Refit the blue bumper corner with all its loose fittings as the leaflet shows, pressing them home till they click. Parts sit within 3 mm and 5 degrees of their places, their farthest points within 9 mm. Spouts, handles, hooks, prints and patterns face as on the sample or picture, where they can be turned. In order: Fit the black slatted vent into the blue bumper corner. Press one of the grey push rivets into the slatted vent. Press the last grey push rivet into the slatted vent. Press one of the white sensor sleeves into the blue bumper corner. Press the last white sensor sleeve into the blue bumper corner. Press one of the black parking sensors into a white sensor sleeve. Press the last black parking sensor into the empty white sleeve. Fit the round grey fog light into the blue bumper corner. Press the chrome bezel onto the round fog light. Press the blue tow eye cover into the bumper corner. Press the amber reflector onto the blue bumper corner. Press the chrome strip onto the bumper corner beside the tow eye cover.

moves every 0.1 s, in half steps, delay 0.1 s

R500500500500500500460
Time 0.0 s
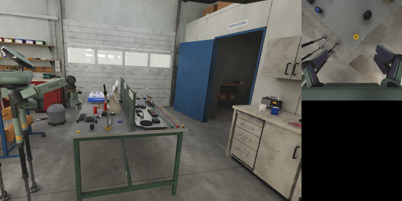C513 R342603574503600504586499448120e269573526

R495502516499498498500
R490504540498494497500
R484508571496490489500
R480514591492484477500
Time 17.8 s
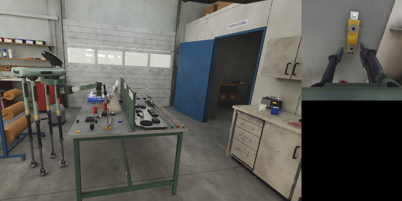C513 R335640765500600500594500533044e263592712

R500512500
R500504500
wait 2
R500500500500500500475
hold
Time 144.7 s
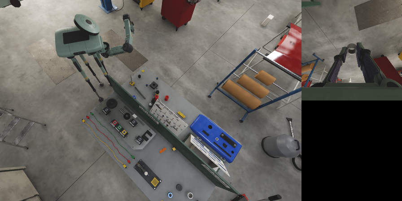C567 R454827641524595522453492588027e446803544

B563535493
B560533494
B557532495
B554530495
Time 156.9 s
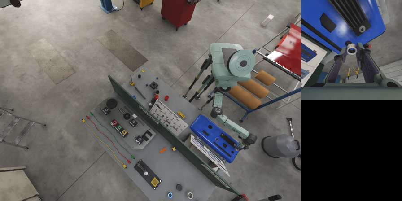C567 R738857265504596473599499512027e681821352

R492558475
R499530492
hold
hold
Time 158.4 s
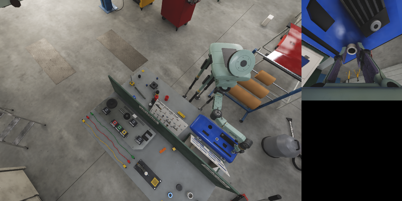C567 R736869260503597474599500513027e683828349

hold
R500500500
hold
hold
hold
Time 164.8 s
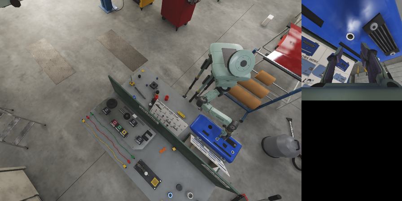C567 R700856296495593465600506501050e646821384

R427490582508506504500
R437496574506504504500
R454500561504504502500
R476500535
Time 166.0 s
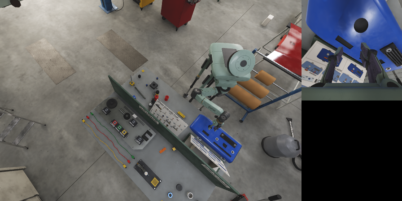C567 R679854318489595469599509495050e635822407

B499496461
B499496453
B500496445
B499495438
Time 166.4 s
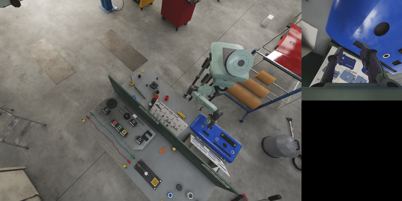C567 R660854324486595471598509484050e625822418

B499494432
B499494427
B499494424
R500500500 B499493422
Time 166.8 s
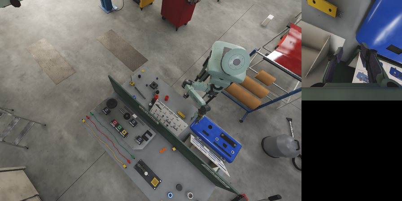C567 R627854340481595474593509465050e612822439

B499493420
B498493420
B498493419
B499494421
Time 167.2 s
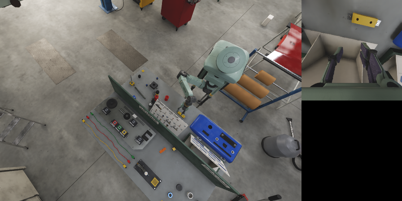C567 R592854368475595479582509444050e601822467

B499494423
B499494426
B499494430
B499494437
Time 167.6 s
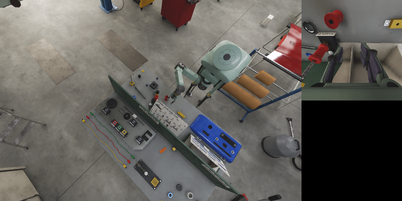C567 R567854401471595485567509427050e597822496

B499495442
B499496450
B499497459
B500497466
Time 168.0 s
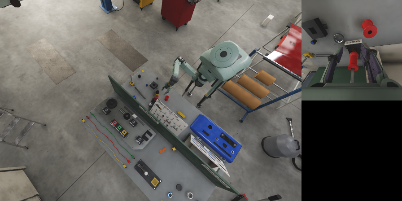C567 R552854430469595490554509416050e599822518

B500498474
R500500500502500500500 B500498483
hold
hold
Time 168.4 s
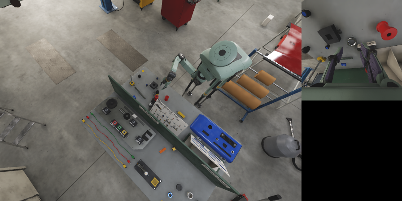C567 R548854444468595493547509412050e601822528

hold
hold
hold
R473508518498506500500
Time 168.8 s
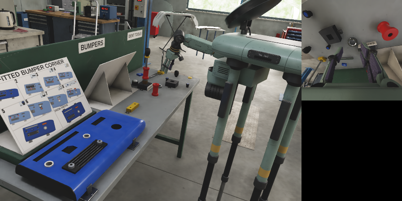C524 R541616648483595528432510427050e638584625

R516516565499514502500
R522522598500524504500
R524524614502532505500
R525528621500536506500
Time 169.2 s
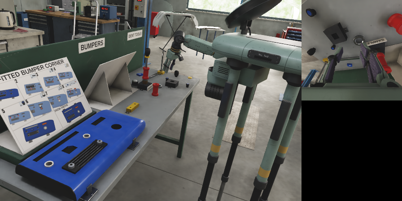C524 R544619660485594529426508434050e639586625

R524532623495538507500
R518544612491534505500
R510558595491528505500
R503560564497518503500
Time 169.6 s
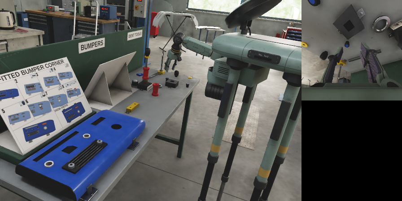C524 R549626685489595528411503455050e634590628

R500552537499510502500
R498530516
R498510506
R498500499502500501500
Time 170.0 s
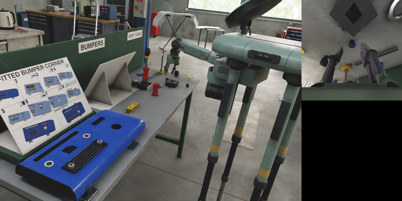C524 R550636695490596527407500463050e631595630

hold
R500502500500500500490
R498516504
R496530509
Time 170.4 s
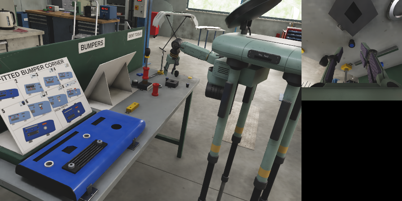C524 R549636694489596527407500463050e631595630

R495540513
R495542513
R496534509
R498524506
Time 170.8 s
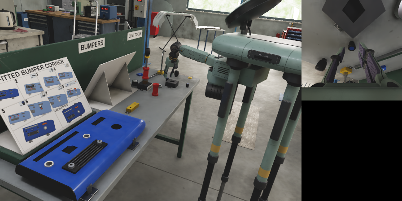C524 R549644697489596527407500463040e630599631

R498512504
hold
hold
hold
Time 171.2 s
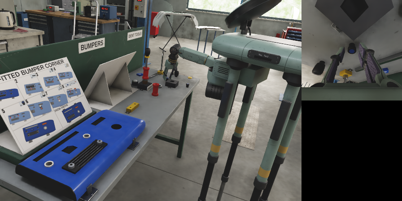C524 R548647698489596527407500463040e630601632

R500498500502502501475
hold
R500500500500500500500
hold
hold
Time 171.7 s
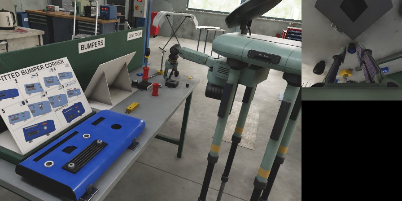C524 R548647698489595528407500464028e630601631

hold
hold
hold
hold
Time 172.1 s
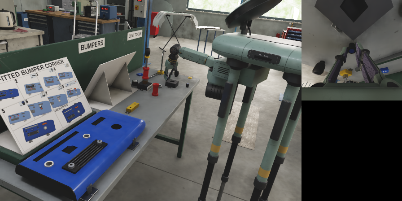C524 R548647698489595528407500464023e630601631

hold
R499490497
R498470495
R491448479502496501500
